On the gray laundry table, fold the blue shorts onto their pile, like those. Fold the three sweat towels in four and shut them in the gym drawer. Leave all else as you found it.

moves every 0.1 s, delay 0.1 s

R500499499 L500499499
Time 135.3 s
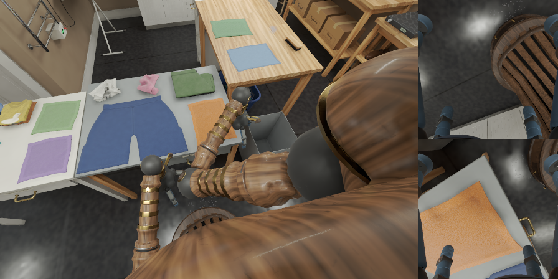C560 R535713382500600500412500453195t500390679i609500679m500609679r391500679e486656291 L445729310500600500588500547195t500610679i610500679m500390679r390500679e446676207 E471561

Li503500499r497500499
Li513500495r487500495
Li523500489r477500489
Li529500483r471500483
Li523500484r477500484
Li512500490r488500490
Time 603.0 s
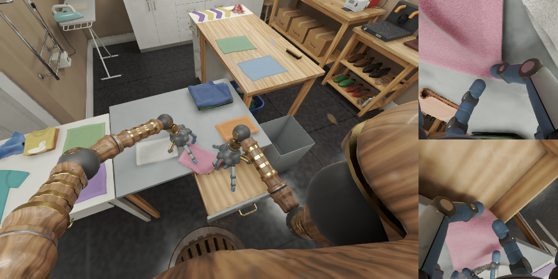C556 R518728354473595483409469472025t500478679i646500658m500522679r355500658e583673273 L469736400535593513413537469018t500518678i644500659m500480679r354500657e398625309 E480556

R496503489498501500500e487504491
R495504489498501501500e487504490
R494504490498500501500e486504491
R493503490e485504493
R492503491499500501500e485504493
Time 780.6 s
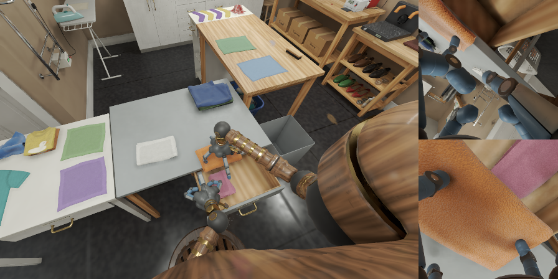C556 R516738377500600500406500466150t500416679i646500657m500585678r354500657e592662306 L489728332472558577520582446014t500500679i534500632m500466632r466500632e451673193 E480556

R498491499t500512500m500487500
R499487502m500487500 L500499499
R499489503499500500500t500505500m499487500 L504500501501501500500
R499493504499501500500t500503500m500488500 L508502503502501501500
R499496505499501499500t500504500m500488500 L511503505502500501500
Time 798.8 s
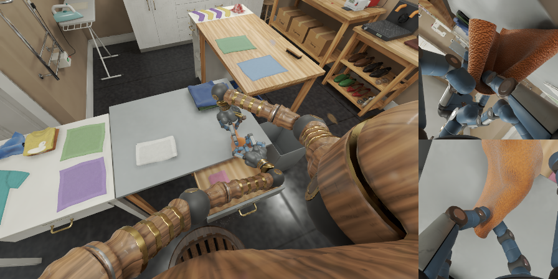C556 R537708409535593496407535493006t500491679i615500677m502516678r385500677e592629346 L550712385466534588507594467014t500500679i534500632m500466632r466500632e486647282 E480556

R493505496 L493504497
R491503496 L491503495
R490502495 L490501495
R490500495e494498503 L490501495
R490500495 L490500495
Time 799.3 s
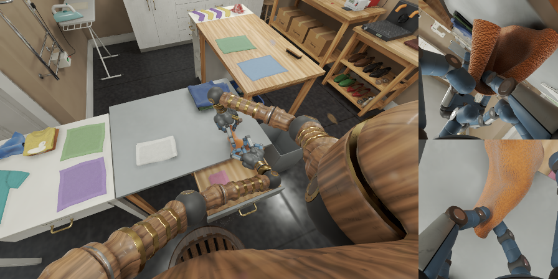C556 R533711408536593497407536494006t500491679i615500677m502516678r385500677e589631346 L546714383466534588507594467014t500500679i534500632m500466632r466500632e483649282 E480556

R491499495 L490500495
R491500495 L489499496
R490499496 L490499495
R489500495 L490500495e490504502
R490500495 L490500496
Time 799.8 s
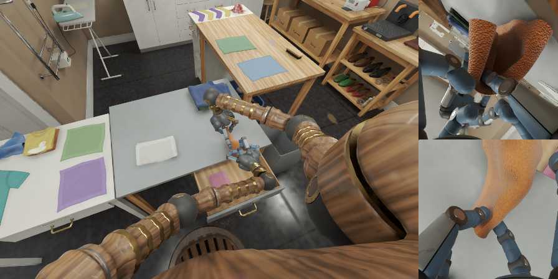C556 R528711406536593497407536494006t500491679i615500677m502516678r385500677e586631347 L541715381467534588507594466014t500500679i534500632m500466632r466500632e476654280 E480556

R491500495 L490500496
R491500495 L490501495
R490501495 L490501495
R490500495 L490500496
R490500495 L490500495
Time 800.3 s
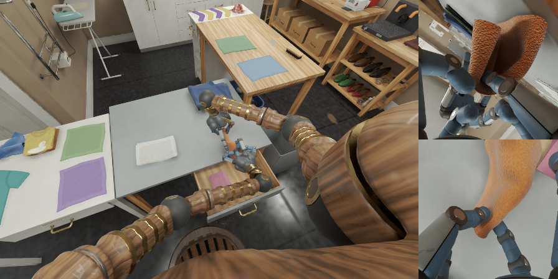C556 R522712404536593497407536494006t500491679i615500677m502516678r385500677e582632348 L536716380467534588507594466014t500500679i534500632m500466632r466500632e469657279 E480556

R490501496 L490501495
R491501496 L491501496
hold
R498499498 L498500498
hold
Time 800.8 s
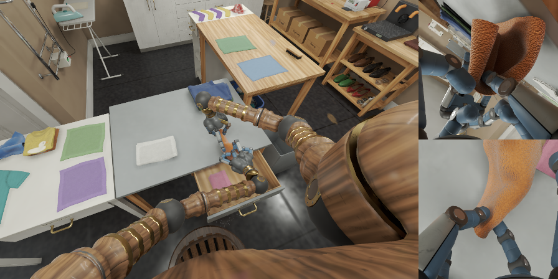C556 R519713403537593497407536494006t500491679i615500677m502516678r385500677e580633348 L533717379467534588507594467014t500500679i534500632m500466632r466500632e465659277 E480556

hold
hold
hold
hold
hold
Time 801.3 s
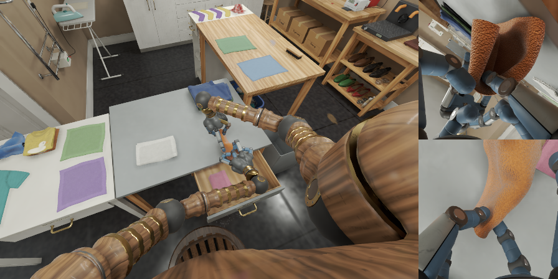C556 R519713403536593497407536494006t500491679i615500677m502516678r385500677e579633348 L533717378466534588507594467014t500500679i534500632m500466632r466500632e465659277 E480556

hold
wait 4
R496499498 L495499497
R492500496 L491500496499500500500
R490501495501500500500 L490502496
R490502495 L490502496
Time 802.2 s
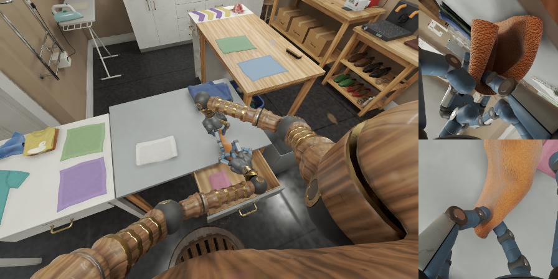C556 R517713402536593497407536494006t500491679i615500677m502516678r385500677e578633348 L531717378466535588507594466014t500500679i534500632m500466632r466500632e463660276 E480556

R491503495 L490503495
R491503495 L490503495
R491503496 L491503496
R491503496 L491503496
R491503495e492498503 L491503496
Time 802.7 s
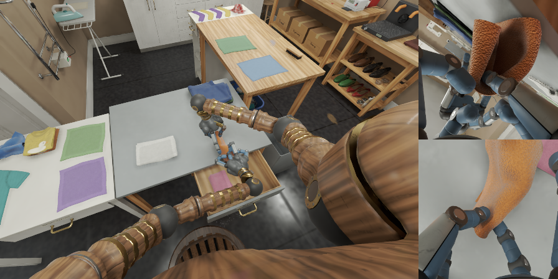C556 R513715401536593497407536494006t500491679i615500677m502516678r385500677e575635348 L526719376467535588507594466014t500500679i534500632m500466632r466500632e459663273 E480556

R491503495 L491503496
R492503496 L491503496
R491504496 L491504495
R491503496 L491504495
R491503496 L491504496
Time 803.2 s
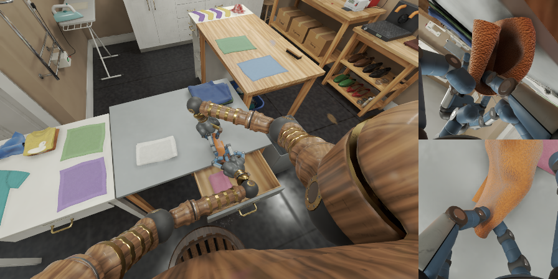C556 R508718399536593497407536494006t500491679i615500677m502516678r385500677e571635349 L522722374467535588507594466014t500500679i534500632m500466632r466500632e455666270 E480556

R492504496 L491504496
R492504496 L491504496
R491504495 L492504496
R491504495 L491504496
R492505496 L491504496
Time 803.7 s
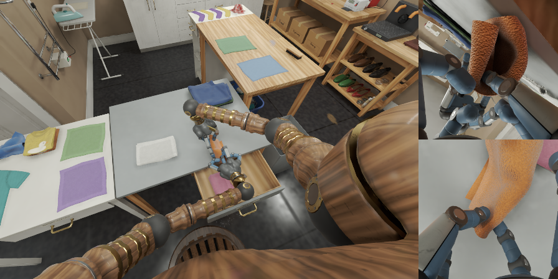C556 R504720397536593497407536494006t500491679i615500677m502516678r385500677e567636349 L517724373466535588507594466014t500500679i534500632m500466632r466500632e452668266 E480556

R492505496 L492505496
R492504495 L492505496
R492504496 L492505495
R491504496 L491504495e493502497
R491504496 L491504496
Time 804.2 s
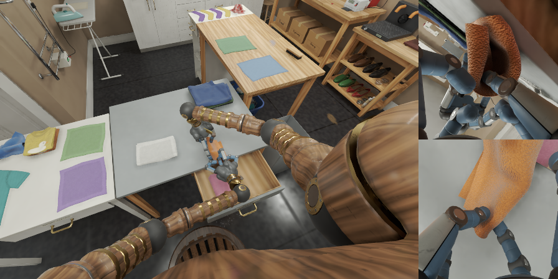C556 R499723396536593497407536494006t500491679i615500677m502516678r385500677e563637348 L513727371466535588507594466014t500500679i534500632m500466632r466500632e450670262 E480556

R492504496 L491504497
R492504496 L492504496
R492504496 L491504496
R492503496 L491504496
R491503496 L492504496
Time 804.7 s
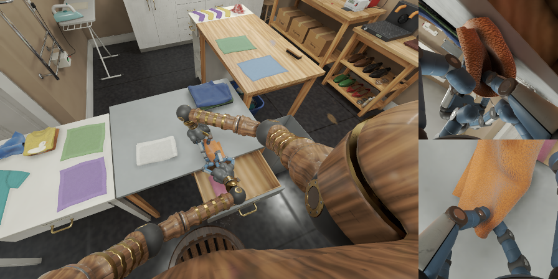C556 R495726394536593497407536494006t500491679i615500677m502516678r385500677e559638348 L508730370466535588507594466014t500500679i534500632m500466632r466500632e447671259 E480556

R491504495 L492505495
R491504495 L491504495
R492504496 L491504496
R491504496 L491504496
R492504496 L491503496
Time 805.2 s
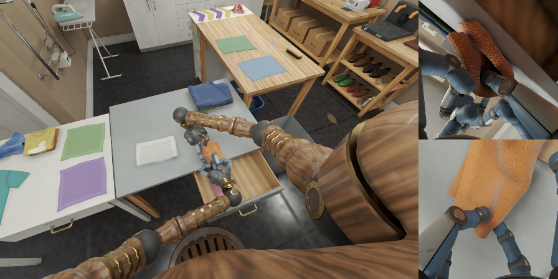C556 R491729393536593497407536494006t500491679i615500677m502516678r385500677e555639348 L504733368467535588507594466014t500500679i534500632m500466632r466500632e445673255 E480556

R495502497 L495501497
hold
L500500499
hold
hold
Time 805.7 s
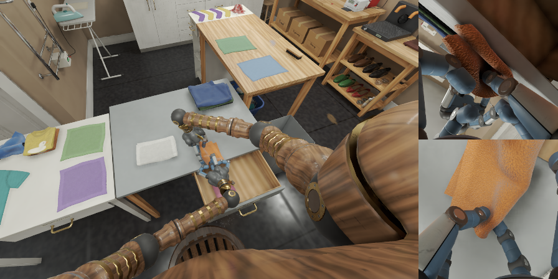C556 R489730392536593497407536494006t500491679i615500677m502516678r385500677e553639348 L502734367466535588507594466014t500500679i534500632m500466632r466500632e444673252 E480556

R501499499500501500500
R502499499500502500500
R503500499500503500500
R504500499500504500500
R505500499500505500500
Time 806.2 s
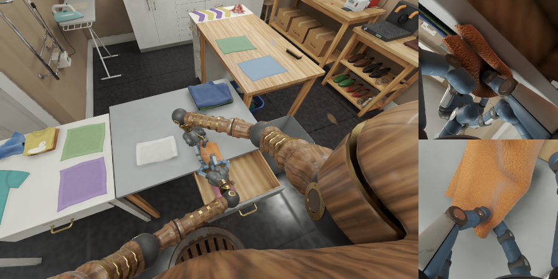C556 R489730392536593496407536497006t500491679i615500677m502516678r385500677e554640347 L502734367466535588507594466014t500500679i534500632m500466632r466500632e444673252 E480556

R505500499500505500500e501498502
R505501499500504499500
R505500499500504499500
R504500499500504500500
R504500499500504500500
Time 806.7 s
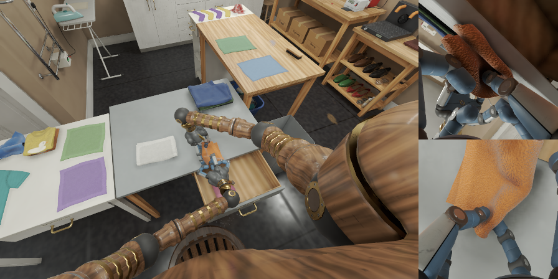C556 R492731392536593493407536504006t500491679i615500677m503516678r385500677e555640347 L502734367466535588507594466014t500500679i534500632m500466632r466500632e444673252 E480556

R504500499500504500500
R503500499500503500500
hold
hold
hold
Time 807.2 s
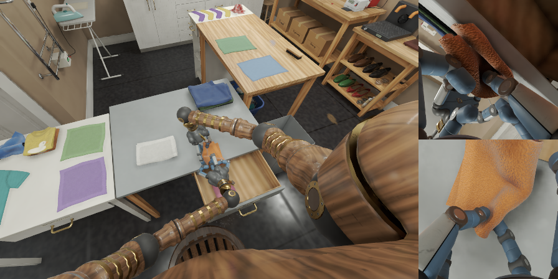C556 R494732392535593491407536510006t500491679i615500677m503516678r385500677e556641346 L502734367466535588507594466014t500500679i534500632m500466632r466500632e444673252 E480556

L500499497
L501499495
L501500492
L502500490
L503500489
L504500487
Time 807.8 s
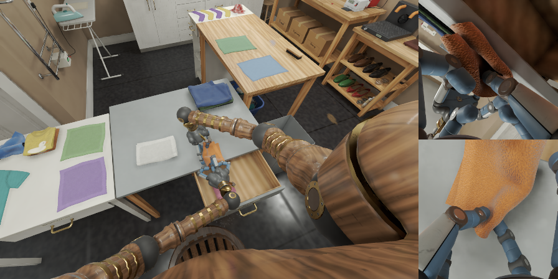C556 R494732392535593491407536510006t500491679i615500677m503516678r385500677e556640346 L503734365466535588507594466014t500500679i534500632m500466632r466500632e444674250 E480556

L504501485
L505501483
L506500482
L506499481
L505499481
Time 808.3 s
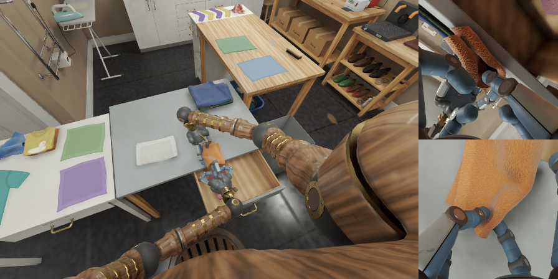C556 R494732392535593491407536510006t500491679i615500677m503516678r385500677e556640347 L506735357466535588507594466014t500500679i534500632m500466632r466500632e445675245 E480556

L505498482
L505497483
L505497484
L504497486
Rt500516490i501500500m497479487r499500500 L503498488
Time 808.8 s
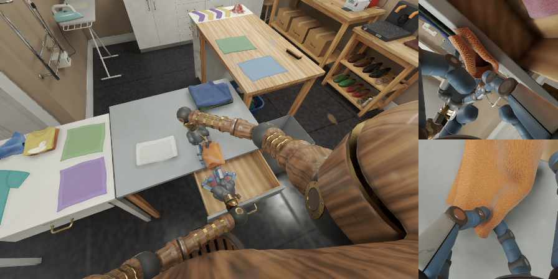C556 R494732392535593491407536510006t500491679i615500677m503516678r385500677e556640347 L509734348467535588507594466014t500500679i534500632m500466632r466500632e446676238 E480556

R500499499t500507494i508500496m497487492r491500496 L502498490
R501499499t500490498i520500489m497503497r480500489 L502498492
R501498499t500479501i522500486m497514501r478500486 L501498494
R502497498t500479500i519500487m497516501r481500487 L501498496
R502496498t500485500i514500489m499514502r487500490 L500498497
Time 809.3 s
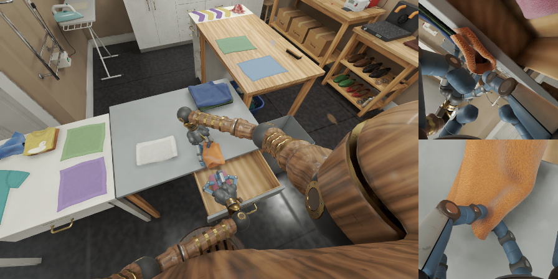C556 R494731392535593491407536510020t500480678i632500668m501520677r368500668e556641347 L510733343467535588507594466014t500500679i534500632m500466632r466500632e447677235 E480556

R503496499t500495500m500506501r492500493
R503496499t500500501m500501501
R502495498t500502500 L499500499
R502495498
R503496498r499500500
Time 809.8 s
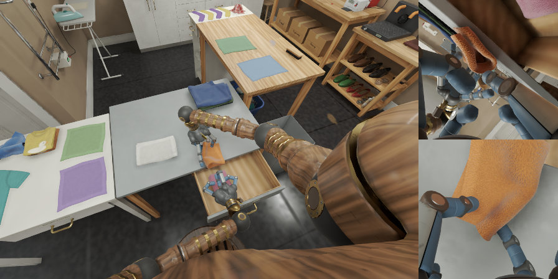C556 R496729392535593491407536510044t500468679i646500658m500532679r355500657e559641346 L510733343466535588507594466014t500500679i534500632m500466632r466500632e447677235 E480556

R503496499
R503495499
R502495498
R501496498
R501497499
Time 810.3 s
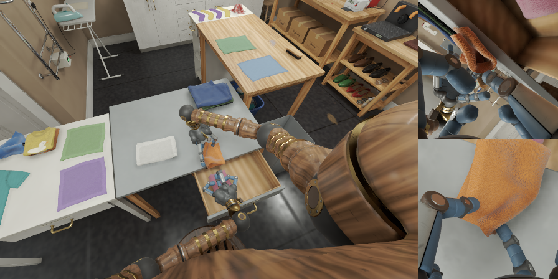C556 R498728392535593491407536510044t500469679i646500658m500532679r353500657e561641346 L510733343466535588507594466014t500500679i534500632m500466632r466500632e447677235 E480556

R501497499
hold
hold
hold
Lt500505502i502500506m500499505r498500506
Lt500532510i520500529m500488525r480500530
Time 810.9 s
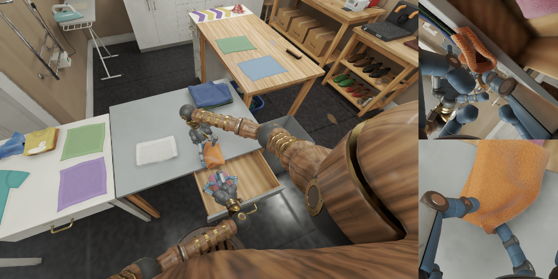C556 R498727392535593491407536510044t500469679i646500658m500532679r354500657e561640346 L510733343466535588507594466014t500500679i534500632m500466632r466500632e447677235 E480556

Lt500571511i561500544m500460544r437500543
Lt500585502i598500522m500440540r407500525
Lt500575489m500443520r414500496
Li546501485r450500483
Li517501489m500481498r480500487
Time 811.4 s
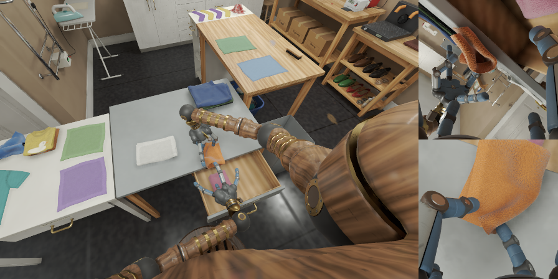C556 R498727392535593491407536510044t500469679i646500658m500532679r354500657e561640346 L510733343466535588507594466177t500599683i631500669m500403681r367500667e447677235 E480556

Li510500492r492500493
Li507500495m500495499r497500497
Lt500499500i505500496m500501500
R500499501501501501500 Lt500487500m500507500
R501499504501501503500 Lt500486500i501500499m500512500
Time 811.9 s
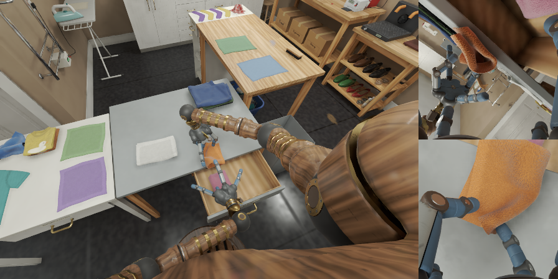C556 R498727392535593491407536510044t500469679i646500658m500532679r354500657e561640346 L511733343466535588507594466195t500608679i645500658m500392679r358500661e447677235 E480556

R503499507501501505500 Lt500489500m500511500
R503500509502501506500 Lt500494500m500511500
R503502509502502506500 Lt500496500m500511500
R503503510501502507500 Lt500496500m500511500
R502504510501502507500 Lt500494500m500511500
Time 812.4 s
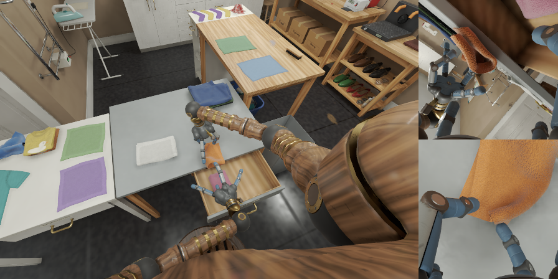C556 R499728397525596492404526513044t500469679i646500658m500532679r354500657e566641345 L510733343466535588507594466162t500592679i646500657m500410679r357500661e447677235 E480556

R501506509502502507500 Lt500493500m500511500
R500507507502502507500 Lt500492500m500511500
R501507505502502507500 Lt500492500m500511500
R501506504502501506500 Lt500492500m500512500
R500505502502501505500 Lt500493500m500512500
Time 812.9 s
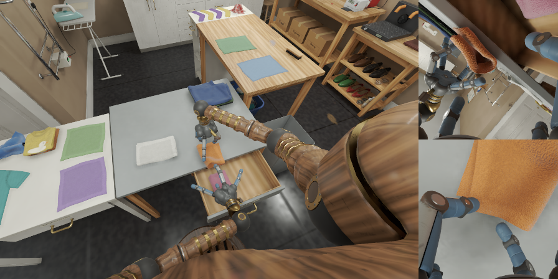C556 R500732402511599494402512517044t500469679i646500658m500532679r354500657e571644341 L510733343466535588507594466131t500579679i646500657m500429679r357500661e447677235 E480556

R497504500 Lt500492500m500512500
R493502498 Lt500492500m500512500
R490500496500500501500 Lt500491500m500512500
R490499496 Lt500489500m500512500
R491499496e495497504 Lt500488500m500506500
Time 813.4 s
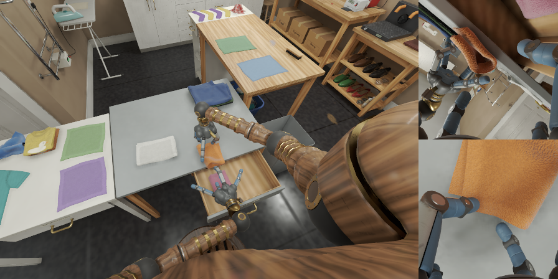C556 R496734402508600495402509518044t500469679i646500658m500532679r354500657e570645340 L510733343466535588507594466099t500566679i646500657m500447679r357500661e447677235 E480556

R491500496 Lt500488500m500506500
R491499496 Lt500488500
R491499496 Lt500496499i499500501m500507498r497500497
R491499496 Lt500486496i495500505m500522493r500500499
R491499496 Lt500496500i501500500m500499500r497500497
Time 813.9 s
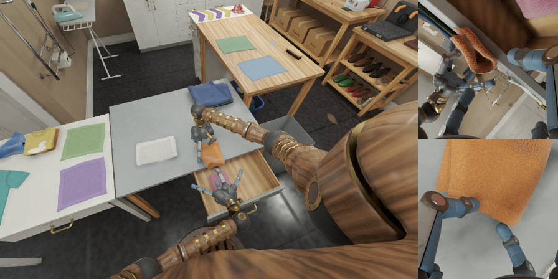C556 R492734400508600495402509518044t500469679i646500658m500532679r354500657e568645341 L510733343466535588507594466077t500552679i646500658m500455678r358500661e447677235 E480556

R491499496 Lt500491498i498500502m500508498r497500497
R491499496 Lt500503502i502500498m500489503r492500493
R491499496 Lt500502501r495500496
R491499495 Lr495500496
R491499495 Li503500497
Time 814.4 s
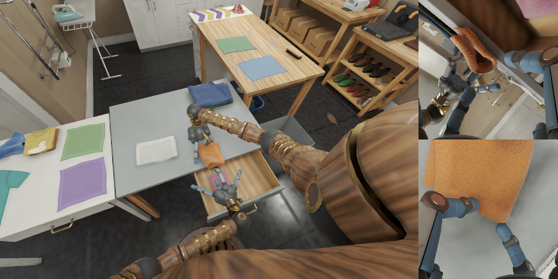C556 R487734399508600495402509518044t500469679i646500658m500532679r354500657e564645342 L510733343466535588507594466071t500546678i644500660m500455678r355500659e447677235 E480556

R491499496
R491498496
R490498495 Lr498500498
R490497495
R491495496
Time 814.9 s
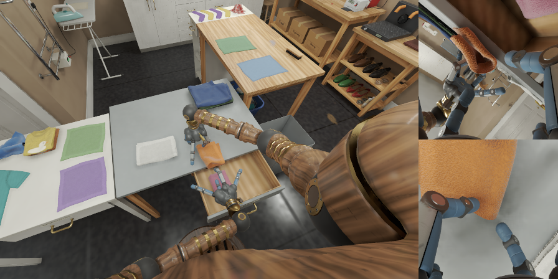C556 R482734397508600495402509518044t500469679i646500658m500532679r354500657e561645342 L510733343466535588507594466073t500547679i644500660m500453678r356500659e447677235 E480556

R493491496 Lr497500497
R494488496
R497485497
R501482496e505495505
R502486497
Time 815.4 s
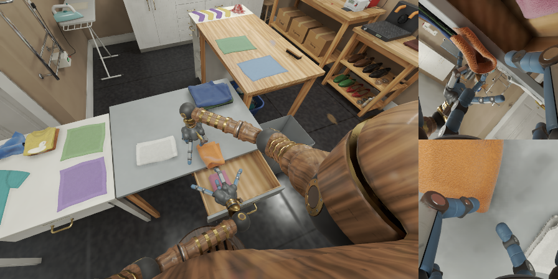C556 R480727395508600495402509518044t500469679i646500657m500532679r354500657e562644343 L511733343466535588507594466073t500547679i644500660m500453678r356500660e447677235 E480556

hold
hold
L498499499500501500500t500501500m500499500
Rt500494501m500506500 L494498497499502501500t500507500m500493500
Rt500488501m500512500 L490497495497504502500t500512500m500488500
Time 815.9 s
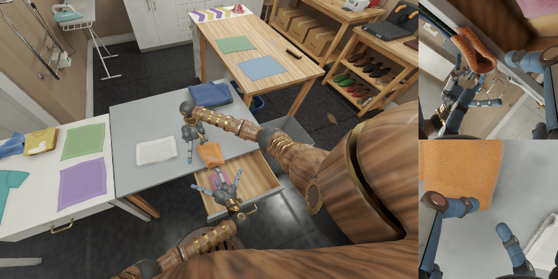C556 R480726395508600495402509518044t500468679i646500657m500532679r354500657e562643343 L510733343467535588507593465075t500547679i644500660m500453678r356500660e447677233 E480556

R500498498t500488500m500512500 L487495494496505502500t500516500m500483500
L484494493496505502500t500517500m500482500
L482495492496506502500t500517500m500482500
L481495493496507503500t500517500m500482500
L479494493495507503500t500515500m500484500
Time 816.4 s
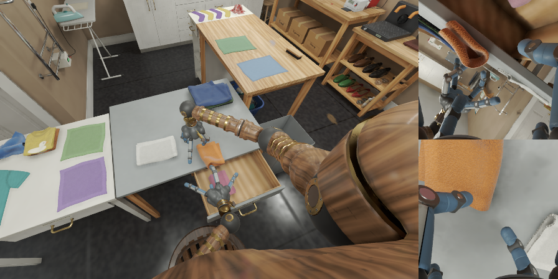C556 R480725395508600495402509518069t500455679i646500657m500544679r354500657e562643344 L502731340474542587499590457124t500573679i644500660m500428679r356500660e452675207 E480556

L478494493494507503500
L478494492494507503500e494495476
L476493492494507503500e491495480
L475493493494508504500
L474493493493508504500
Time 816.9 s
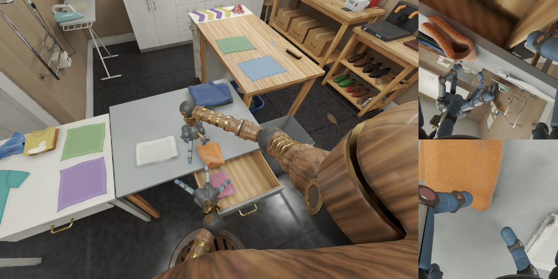C556 R480726395508600495402509518070t500455679i646500657m500545679r354500657e562643344 L490728337484551585487584447149t500585679i644500660m500416679r356500660e451672190 E480556

L474493493493508504500
L473492495493508504500
L472493496492509504500
L471492498492509504500
R502498498501502500500 L471492500491509504500
